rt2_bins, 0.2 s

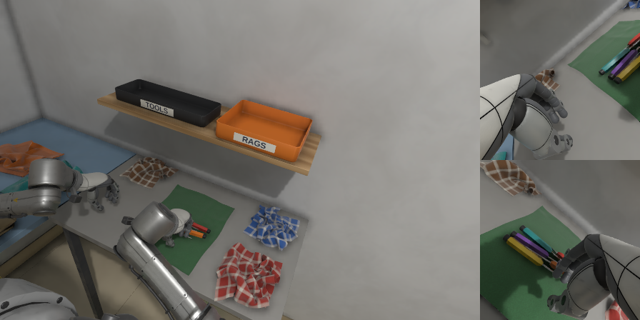R 528 -34 49, 5 -1 -100, 100 9 4, 28, tips 15 29 134, 25 72 135, 7 73 135, -11 73 131. L 528 234 66, 11 -2 -99, -98 14 -11, 28, tips 15 -29 134, 25 -73 136, 6 -73 135, -12 -73 132. Base. Camera 62 -352 752, 78 25 -57, 38 -91 13

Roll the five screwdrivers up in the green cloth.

0 118 112 126 129 130 130 187 128 128 128 128 128 128 128 128 128 128 128 128 120 105 124 129 132 129 187 128 128 128 128 128 128 128 128 128 128 128 128 128 128 128
